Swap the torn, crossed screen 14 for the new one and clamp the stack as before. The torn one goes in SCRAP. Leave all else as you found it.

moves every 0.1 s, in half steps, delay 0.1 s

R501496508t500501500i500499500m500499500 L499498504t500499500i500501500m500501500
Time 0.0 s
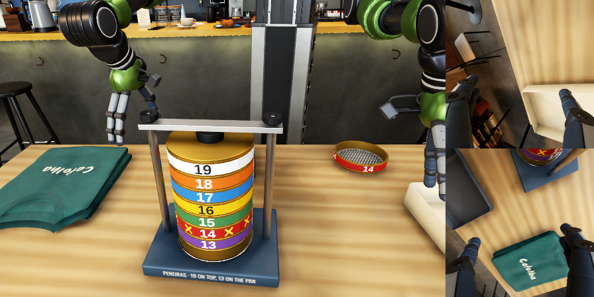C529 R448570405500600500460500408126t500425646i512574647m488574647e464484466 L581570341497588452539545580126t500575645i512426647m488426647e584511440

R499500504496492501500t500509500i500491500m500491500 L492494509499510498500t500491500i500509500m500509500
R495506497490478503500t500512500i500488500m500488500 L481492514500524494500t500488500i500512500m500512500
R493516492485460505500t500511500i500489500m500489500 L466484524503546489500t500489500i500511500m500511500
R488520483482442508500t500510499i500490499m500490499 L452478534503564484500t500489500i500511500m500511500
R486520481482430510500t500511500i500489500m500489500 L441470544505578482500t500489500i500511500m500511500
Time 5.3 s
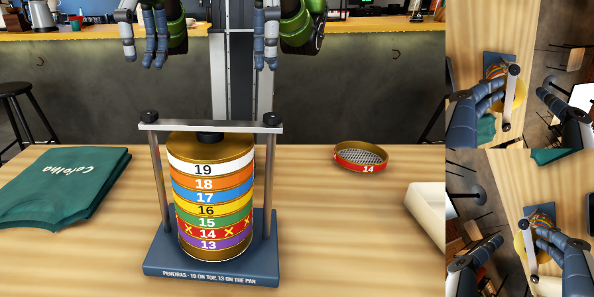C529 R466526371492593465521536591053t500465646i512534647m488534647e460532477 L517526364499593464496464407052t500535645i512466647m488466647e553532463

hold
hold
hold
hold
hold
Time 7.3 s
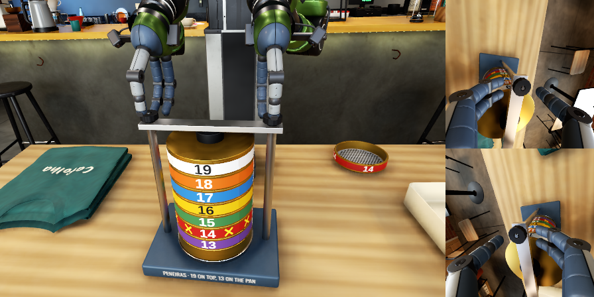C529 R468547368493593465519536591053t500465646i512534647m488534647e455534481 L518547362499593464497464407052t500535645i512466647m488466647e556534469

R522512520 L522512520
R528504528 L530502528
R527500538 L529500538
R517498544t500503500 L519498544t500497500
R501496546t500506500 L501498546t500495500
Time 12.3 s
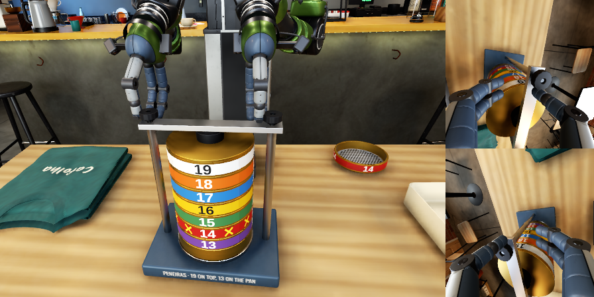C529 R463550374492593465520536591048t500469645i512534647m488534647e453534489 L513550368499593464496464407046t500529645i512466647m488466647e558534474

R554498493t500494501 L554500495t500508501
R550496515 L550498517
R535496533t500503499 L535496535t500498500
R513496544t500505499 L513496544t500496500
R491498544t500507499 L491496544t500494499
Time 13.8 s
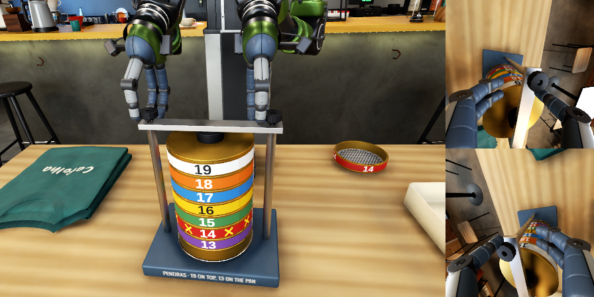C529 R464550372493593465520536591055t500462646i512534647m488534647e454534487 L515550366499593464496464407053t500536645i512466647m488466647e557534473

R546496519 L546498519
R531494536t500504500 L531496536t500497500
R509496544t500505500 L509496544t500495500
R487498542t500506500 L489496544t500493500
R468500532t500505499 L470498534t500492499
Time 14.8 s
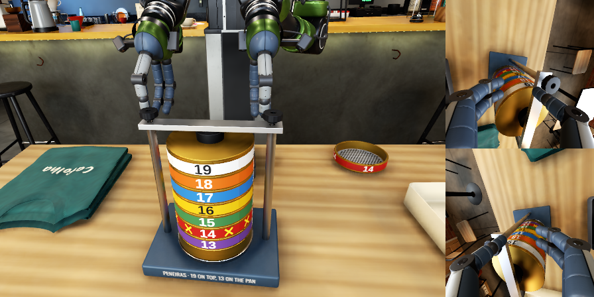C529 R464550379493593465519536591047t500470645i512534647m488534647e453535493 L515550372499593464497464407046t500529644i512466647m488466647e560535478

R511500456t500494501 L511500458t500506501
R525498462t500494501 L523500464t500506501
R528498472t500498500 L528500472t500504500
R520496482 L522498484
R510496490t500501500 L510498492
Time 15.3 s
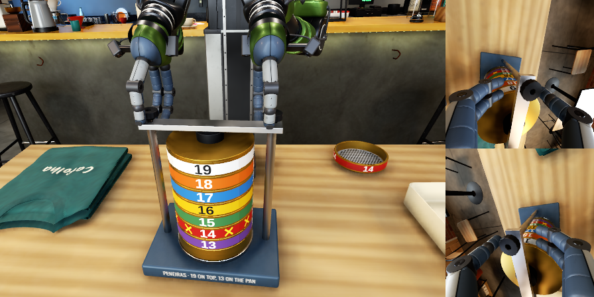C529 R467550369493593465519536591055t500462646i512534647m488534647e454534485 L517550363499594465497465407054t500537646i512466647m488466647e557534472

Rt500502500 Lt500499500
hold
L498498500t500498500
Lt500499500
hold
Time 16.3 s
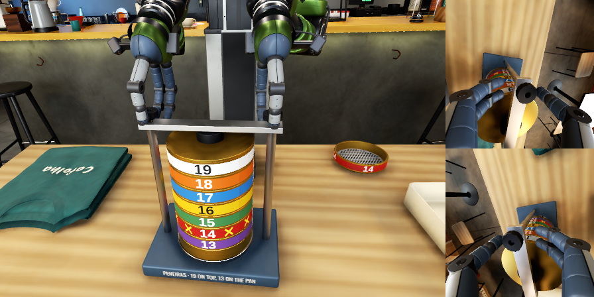C529 R467549369494596472522528593050t500466646i512533647m488533647e456534480 L518549362499596472500472404049t500534646i512468647m488468647e555533468

R496488492532510492500t500506500i500495500m500495500 L502488492532488502500t500495500i500505500m500505500
R498486492530510492500t500506500i500495500m500495500 L502486492532490502500t500495500i500506500m500506500
R496488494530510492500t500506500i500495500m500495500 L502486494532490502500t500495500i500505500m500506500
R496488494530510492500t500506500i500495500m500495500 L502486494532490500500t500495500i500505500m500506500
R498490496522508494500t500506500i500495500m500495500 L502492496522494500500t500495500i500506500m500506500
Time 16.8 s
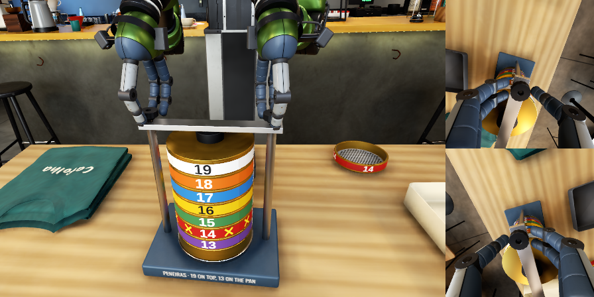C529 R467547367499600496531504595034t500475646i512525647m488525647e458530464 L518547361500600496508496400034t500526646i512475647m488476647e549530453

Rt500501500i500495500m500495500 Lt500495500i500506500m500506500
Ri500495500m500495500 Lt500495500i500506500m500506500
Rt500499499i500494500m500494500 Lt500499500i500502500m500502500
R500498504t500505498i500498499m500498499 Lt500494498i500504498m500504498
Rt500512496i500496498m500496498 L500498502t500488496i500508497m500508497
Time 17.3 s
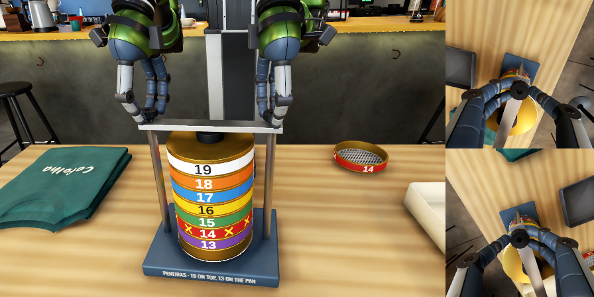C529 R466546366502600504533496594027t500476646i512519647m488519647e458527458 L519546360500600504510504401025t500523646i512480647m488481647e548527448

Rt500517495i500492497m500492497 Lt500484494i500511496m500511496
R500496502t500517494i500490496m500489496 L500496502
R500484504i500489496 L500482502t500485494i500512496m500512496
R500470504 L502468504
R496460506t500514495m500488496 L508458504500496500500t500486495
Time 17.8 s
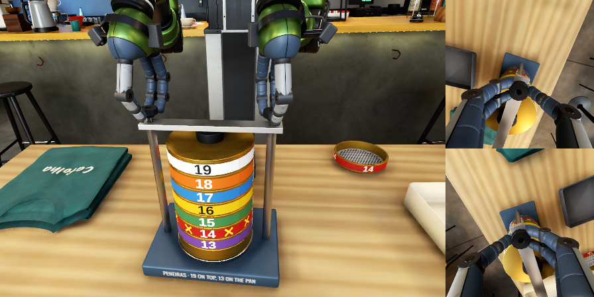C529 R466545366501600504533496594023t500480645i512519646m488520646e458527458 L519545360500600504510504401022t500520645i512481646m488482647e548527447

R486462510 L520460508500492500500
R460478523 L552482515500478500500
R434504533500502500500 L584514523500464500500
R423552539 L598562527500454500500
R429596535 L594602527500452500500
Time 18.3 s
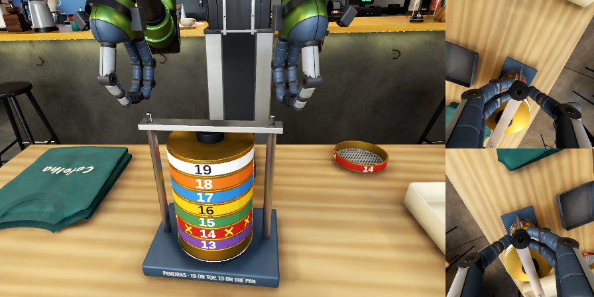C529 R458541370502600504534496594023t500480645i512519646m488520646e457528458 L529542362499600503525504403022t500520645i512481646m488482647e549528448

R442630529 L584632525500452498500
R456644521 L578644523500452498500
R468652516500498502500 L574648523500454498500
R476654514 L572648525500456500500
R488654516498496500500 L572646529500458500500
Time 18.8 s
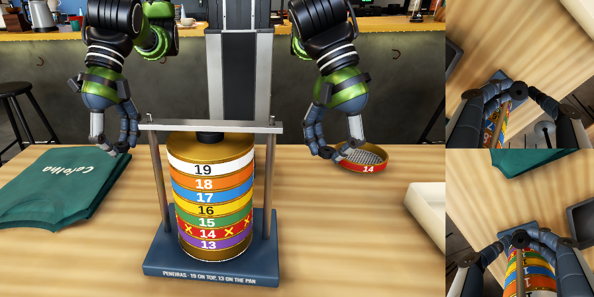C529 R447571375501600504533496594023t500480645i512519646m488520646e452532473 L547572367498600503559504419022t500520645i512481646m488482647e557532461

R500650516498496500500 L573644533498458500500
R512644518498494500500 L569638535498460498500
R518634516498494500500 L563630535498464498500
R516610512498494500500 L544608525500476498500
R510580508 L526584516500486500500
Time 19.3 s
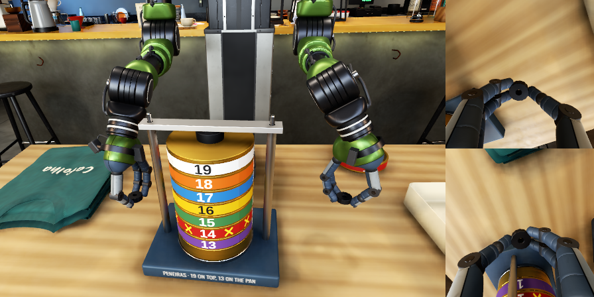C529 R448604378501600504530496595023t500480645i512519646m488520646e452533478 L563603374497600502580504441022t500520645i512481646m488482647e560534468

R504544504 L510548506
R502518502
L500502502
R500498502
hold
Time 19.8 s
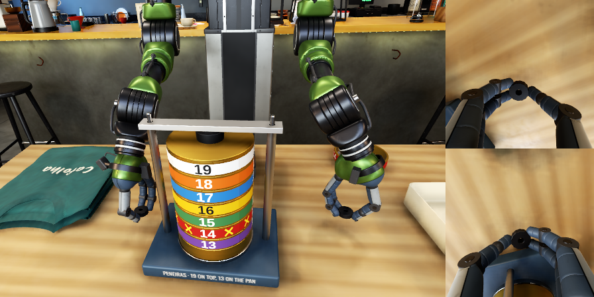C529 R449612379501600504529496596023t500480645i512519646m488520646e452533477 L565612375497600502583504444022t500520645i512481646m488482647e561534467

hold
hold
R500498500 L500498500
R500498498 L498498498
hold
hold
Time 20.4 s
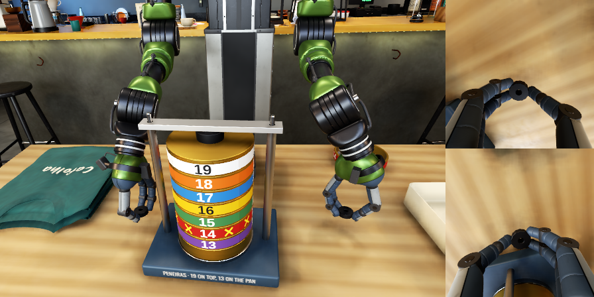C529 R449612378501600504529496596023t500480645i512519646m488520646e452533477 L565612375497600502583504444022t500520645i512481646m488482647e561534467

L500498502
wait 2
R498514502 L500514504496500500500
R498530502500500502500 L502530504496500502500
R500536502 L502536504496500502500
R500530502 L500528502
R500520502 L500520502
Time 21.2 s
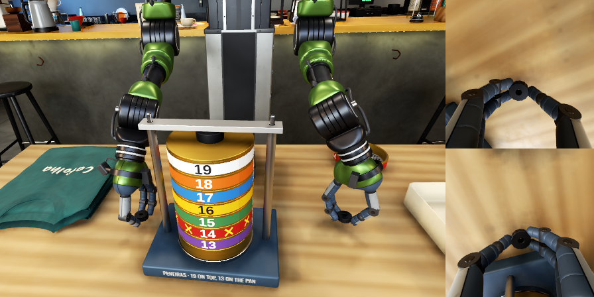C529 R449616378500600504529496596023t500480645i512519646m488520646e453533475 L565616375496600501583504444022t500520645i512481646m488482647e561534467

R500514502t500510497i500491497m500490497 L500514502t500490497i500509497m500510497
R500508502t500503499i500497499m500497499 L500508502t500497499i500503499m500503499
R500504502t500499500i500501500m500501500 L500504502t500501500i500499500m500499500
R500502502t500498500i500502500m500502500 Lt500502500i500498500m500498500
Rt500497500i500503500m500503500 L500502502t500503500i500497500m500497500
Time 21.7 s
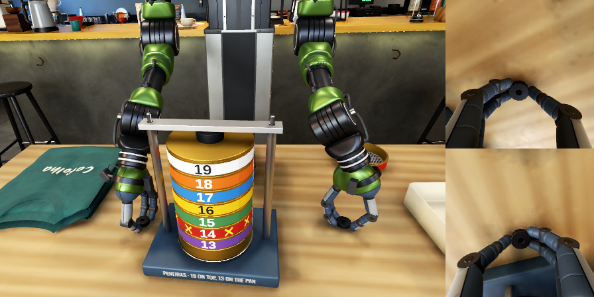C529 R449620378500600504529497596025t500478645i512520646m488521647e453533474 L565619375496600500583503444024t500521645i512480647m488481647e560533466

Rt500496500i500504500m500504500 Lt500504500i500496500m500496500
Rt500488501i500511500m500511500 Lt500513501i500488500m500488500
Rt500486501i500509500m500509500 Lt500516501i500490500
Rt500485501i500506500m500506500 Lt500516501i500493500m500493500
Rt500488501 Lt500513501
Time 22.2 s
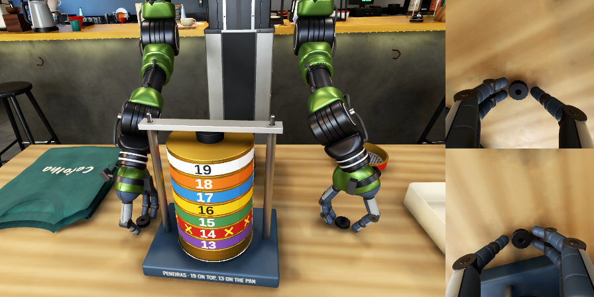C529 R449620378500600503529497596042t500471645i512530647m488530647e453533474 L565619375496600500583503444042t500529645i512470647m488470647e560533466

R500498502 L500498502
R500484502 L500474502
R498466502t500491500i500506500m500506500 L496444498502502500500t500499500i500502500m500501500
R496448506500502500500t500494500i500509500m500509500 L478408490502512500500t500496500
R494436512498504500500t500498500 L456382483504526500500t500495500
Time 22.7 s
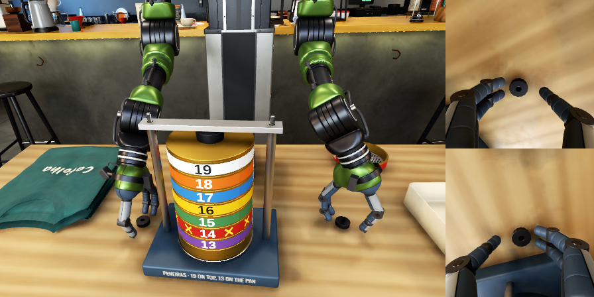C529 R449617378500600503529497596057t500459646i512533647m488533647e453533475 L565616375496600500582503444056t500541646i512468647m488468647e561534467

R490426518494506502500t500502500i500505500 L438364479506536500500t500495500
R486418522492506502500 L428354475506542500500t500495500
R482410526490508504500 L424348475506546500500t500499500i500501500m500502500
R480404530490508504500 L424346477504546502500t500494499i500505499m500506499
R480400532490508504500 L424346479504548502500t500498500i500499500m500501500
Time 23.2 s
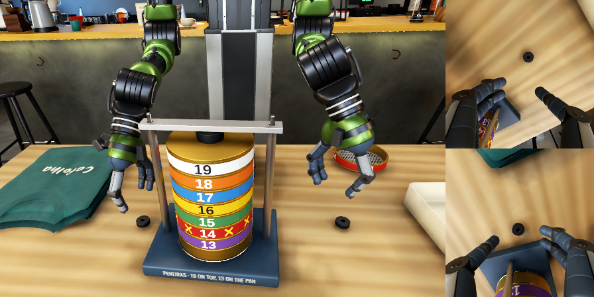C529 R446601382499600499533501595066t500457646i512540647m488540647e452534485 L552586370497600505565505424047t500534646i512470647m488469647e559533465

R481398536490508504500 L424348481502548502500i500499500m500499500
R481398538488510504500 L418350481502550500500
R479398540488510506500 L412356479500552500500i500499500
R481402540490510506500 L394374474498554500500
R481406538490508504500 L378398472498554502500
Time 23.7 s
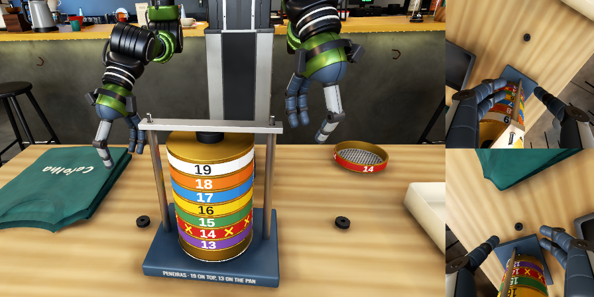C529 R442578389495599490539511591066t500457646i512540647m488541647e452535497 L533552365500600507532506405045t500532646i512470647m488470647e553530453

R485414534490506504500 L360432482502554502500
R486426530492506504500 L358468496504550502500
R490438528494504502500 L390508506504538502500
R492452524494504502500 L434534507502522504500
R498470516 L472534506502510504500
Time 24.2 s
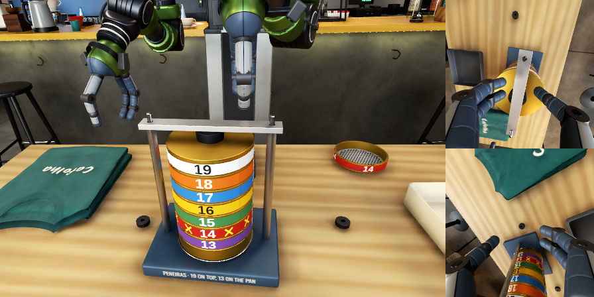C529 R438560396491598483543519588066t500457646i512540647m488541647e453534504 L505539361502600507493508401045t500532646i512470647m488470647e541523442

R502486508
hold
hold
hold
L500512502500500498500
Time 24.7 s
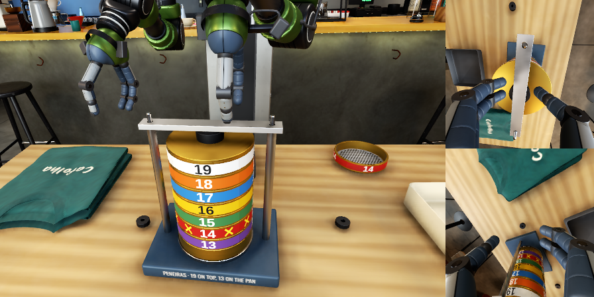C529 R438556398490598482544521587066t500457646i512540647m488541647e453534505 L501543362501600508488508401045t500532646i512470647m488470647e540524443

L500522502t500496500i500504500m500505500
L500532502t500495500i500505500
L502532502t500495500i500505500m500505500
L502528502t500495500i500505500m500505500
L502520502t500495500i500505500m500505500
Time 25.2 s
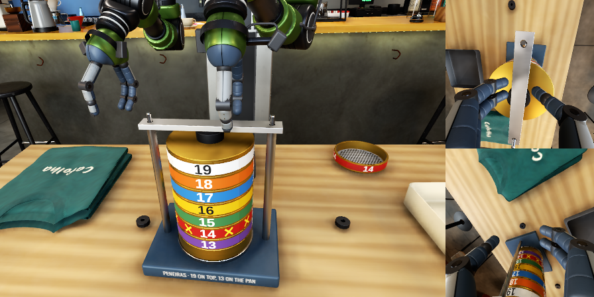C529 R437556398491598482544521587066t500457646i512540647m488541647e453534505 L501548362502600509488509401036t500528646i512474647m488474647e541525444

L502512500t500495500i500505500m500505500
R500498502 Lt500495500i500505500m500505500
Lt500495500i500501500m500501500
L500500502t500497500
Lt500487495i500511496m500512496
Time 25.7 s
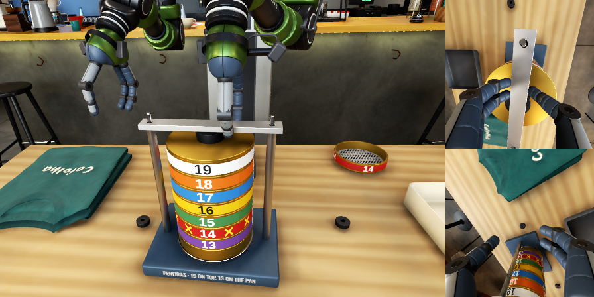C529 R437556398491598482544521587066t500457646i512540647m488541647e453534505 L501551362502600509488509401026t500521646i512478647m488478647e542525445

Lt500475487i500522491m500523491
Lt500466480i500529487m500530486
Lt500468481
Lt500469482
Lt500470483i500529487
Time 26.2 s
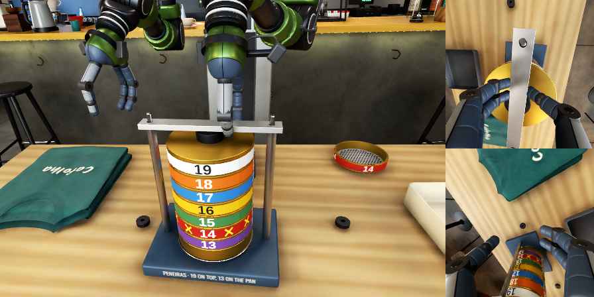C529 R437556398491598482544521587066t500457646i512540647m488541647e453534505 L501552362502600509488509401021t500518644i512479646m488479647e542525445

hold
L502496502
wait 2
R512498486502498500500 L504482504500500504500
R524498468504496498500 L504468504500500508500
R537494449506494498500 L502456502500500508500
R547490439506492496500 L502452500
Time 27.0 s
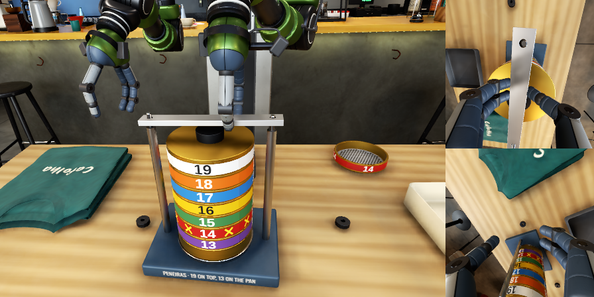C529 R440556394491598483543519588066t500457646i512540647m488541647e452534502 L501548362499600508488508401021t500518644i512480646m488480647e542525445

R557484429508488496500 L502450500
R565478423508488496500 L506450500
R571474423508486496500 L518456492500494500500
R577472425508486496500 L538464479500484500500
R583470431510486496500 L569482459500470500500
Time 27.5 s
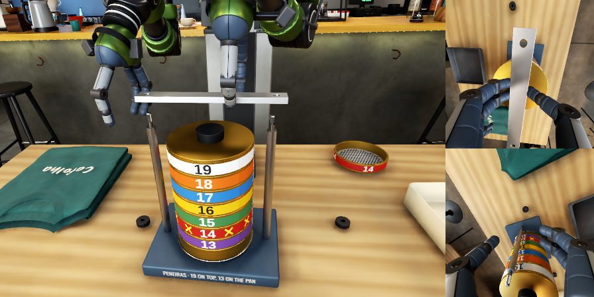C529 R453552378495599489535512593066t500458646i512540647m488541647e453534481 L503538361498600509490508401021t500518644i512480646m488480647e541523441

R589468439510486496500 L599502442500456500500
R595466449510486496500 L621530440502446498500
R601466460510486496500 L627552450502442498500
R604468472512486496500 L618582476502444498500
R600472484512486496500 L604608502500446498500
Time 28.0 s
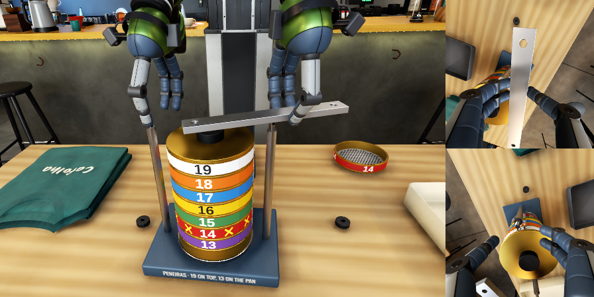C529 R474545365499600497525503597066t500458646i512540647m488541647e460529461 L526543349495600509526510404021t500518644i512480646m488480647e547522436

R586482493510488498500 L588626523500450496500
R570494497508490498500 L577634533500452496500
R550512499506492498500 L567636539500454498500
R532522500 L561638543500456498500
R516522502 L559638547500456498500
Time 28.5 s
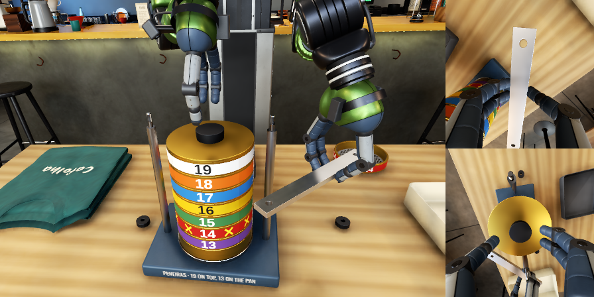C529 R491544363500600504517496598066t500458646i512540647m488541647e467524452 L545572354494600508561510421021t500518644i512480646m488480647e554528446

L557636547502458498500t500470484m500530486
L551630545502462498500
L543618539500468498500
L526596528500480500500
R498498502 L514574516500490500500
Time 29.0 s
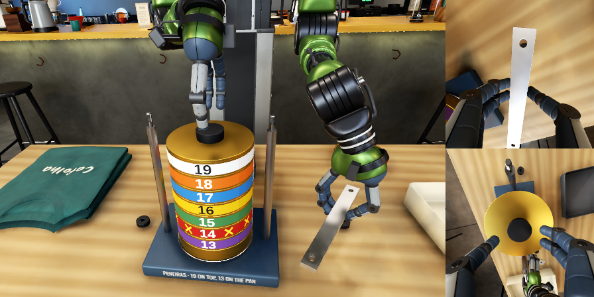C529 R493546363500600504516496599066t500458646i512540647m488541647e468524453 L556602363493599507581510442021t500518644i512480646m488480647e558530453

L504542508500496500500
hold
L498500502
hold
L498498502498500500500
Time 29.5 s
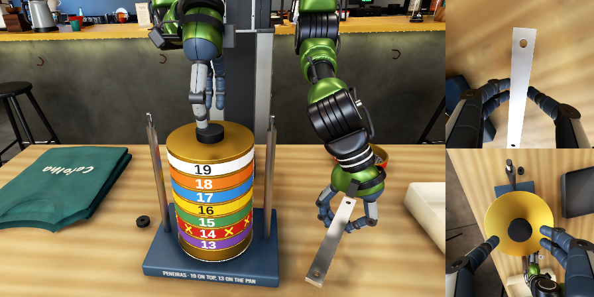C529 R492546363501600504517496599066t500458646i512540647m488541647e467524453 L557610364492599507583510445021t500518644i512480646m488480647e558530453

hold
hold
L500496502
hold
hold
R498498504
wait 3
R500512502 L498512500502500498500
R500524502502500498500t500504500i500496500m500496500 L496528498506502496500
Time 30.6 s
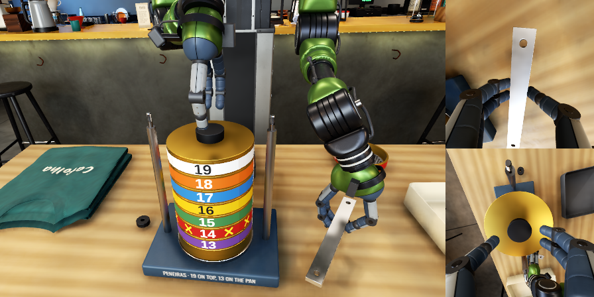C529 R492546363501600504517496599066t500458646i512540647m488541647e467524453 L557610364492599507583510445021t500518644i512480646m488480647e558530453

R500534502t500505500i500495500m500495500 L496534498
R498534500t500505500i500495500m500495500 L498528500t500471485m500531485
R498528502t500505500i500495500m500495500 L500518502
R498520504t500505500i500495500m500495500 L500512504t500477490i500522492m500524490
R500510504t500505500i500495500m500495500 L500506502t500492497i500508498m500508497
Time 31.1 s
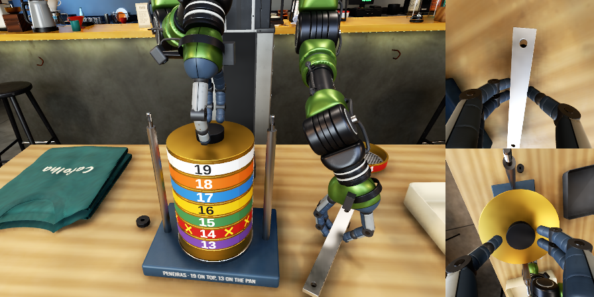C529 R492553363501600506516494598056t500463646i512535647m488536647e467525454 L557617363494599510583510444021t500518644i512480646m488480647e557529448

Rt500505500i500495500m500495500 L500504502t500501500i500499500m500499500
Rt500505500i500495500m500495500 L498502502t500502500i500498500m500498500
Rt500505500i500495500m500494500 Lt500502500i500497500m500497500
Rt500501500i500499500m500499500 Lt500503500i500496500m500496500
Rt500515496i500489497m500489497 Lt500510500i500492500m500492500
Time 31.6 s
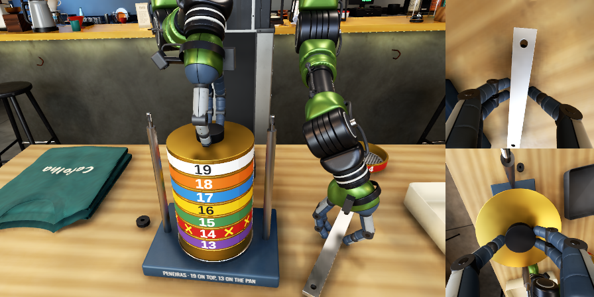C529 R493554363501600505516495598044t500469646i512530647m488530647e467525455 L557618363494599509583510445027t500521645i512477646m488477647e557528448

Rt500528489i500478493m500478493 L500498502
Rt500537482i500470489m500471489 Lt500507501
Rt500535484
R498494502t500535484i500470489m500470489 L500494502
R498474502 L498476502
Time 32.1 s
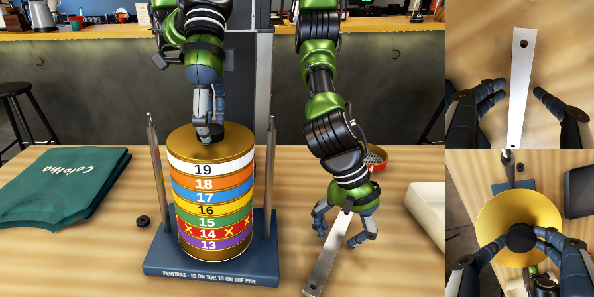C529 R493555363501600506516494598040t500472644i512529646m488529646e467525455 L557618363494599509583510444045t500531645i512470646m488470647e557529448

R498454496 L496452504500502498500t500496500i500504500m500505500
R492444468498502500500 L480430510500508496500t500488500i500511500m500512500
R477448436498504500500 L462416517498518496500i500511500
R445462407500508500500 L442406523494528494500t500495499i500503500m500504499
R412476395500512500500 L430398529492534494500t500484494i500512497m500513496
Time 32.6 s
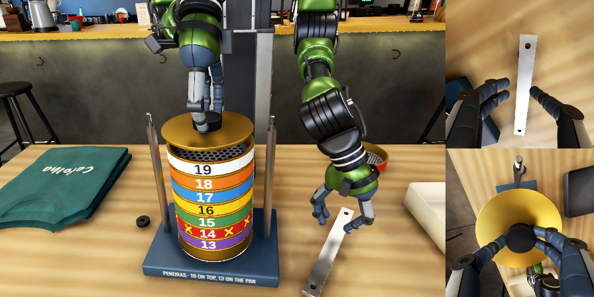C529 R491547358501600505517495598040t500472644i512529646m488529646e468522449 L554607365496600509580508441028t500523646i512477646m488478647e557530453

R379490408500516500500 L425394537492538492500t500496499i500502500m500503499
R359504432498518500500 L423390541492540492500t500487496i500511497m500511497
R351532464498520502500 L423388545490542494500t500506503i500498502m500496502
R358560490498520500500 L423386545488542496500m500496502
R380596514498520500500 L423386545488544496500
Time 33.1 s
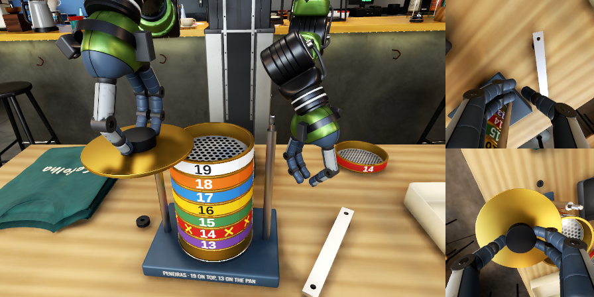C529 R466546339502600505529494596040t500472644i512529646m488529646e460514436 L538584372503600502560499420007t500511642i512486645m488487645e556533466

R404620529498518500500 L421388545486544496500i500498500
R423636539498518502500 L419394541486546498500
R433642543498516502500 L413400535486548498500
R439644549500516502500 L402412525488552500500
R441644551500516502500 L394426518488554500500
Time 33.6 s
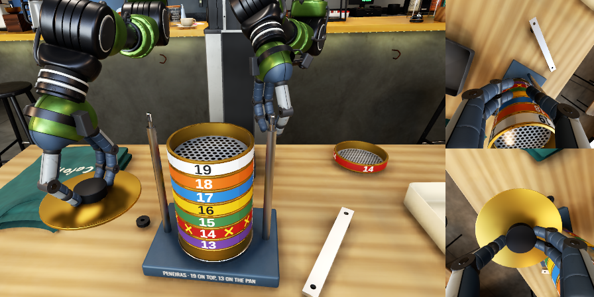C529 R443573344502600504542495590040t500472644i512529646m488529647e451521444 L520559380505599489529488405020t500519645i512482646m488482647e557534472

R445640553500514500500 L390450510488552502500
R451630551498512500500 L396472504490546502500
R467606539498510500500 L424504503494534502500
R482580524 L454524503496520502500
R494544512 L482526502
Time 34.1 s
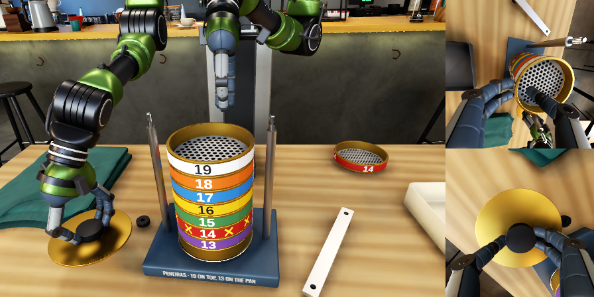C529 R431603354503600504552495585040t500472644i512529646m488529647e448524451 L497549382499598480492480402020t500519645i512482646m488482647e552533469

hold
hold
L504500504
hold
Rt500534485
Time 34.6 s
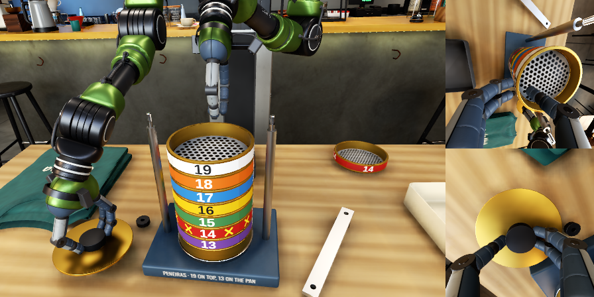C529 R431609356503600504553495585040t500472644i512529646m488529647e447524450 L495553382498598480489479403020t500519645i512482646m488482647e552534470

R502498502
R502506502 L500506500
R502520500502500500500 L500520500
R502528500 L500532500t500495500i500504500m500505500
R500526500502500500500 L500536502
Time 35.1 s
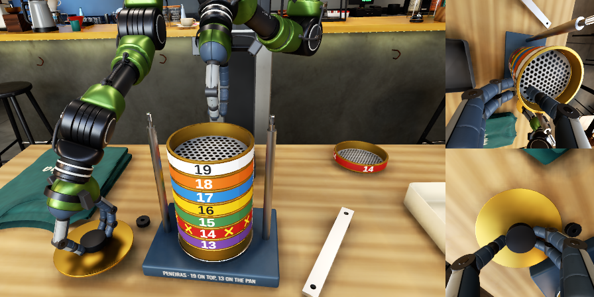C529 R431611356503600504553495585040t500472644i512529646m488529647e447523449 L495554382498598480489479403020t500519645i512482646m488482647e552534471

R502520502 L502532502t500495500i500504500m500505500
R500512502 L502524502t500495500i500504500m500505500
R502510502t500518495i500484496m500484496 L502516502t500495500i500504500m500505500
R500506502t500501500i500499500m500499500 Lt500495500i500504500m500505500
R500502502t500499500i500501500m500501500 L502504504t500495500i500505500m500506500
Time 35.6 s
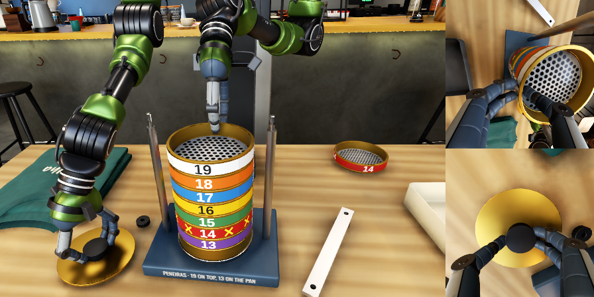C529 R431616355503600505553494585040t500472644i512529646m488529647e447521445 L494561382498598480489479403006t500512645i512487646m488489647e554534472

Rt500498500i500503500m500503500 Lt500497500i500505500m500506500
Rt500497500i500503500m500503500 Lt500500499i500505500m500500499
Rt500492500i500508500m500508500 Lt500500499i500505500
R502500502t500487500i500509500m500510500 Lt500485493i500508496m500512495
Rt500486501i500507500m500508500 Lt500472484i500518490m500522489
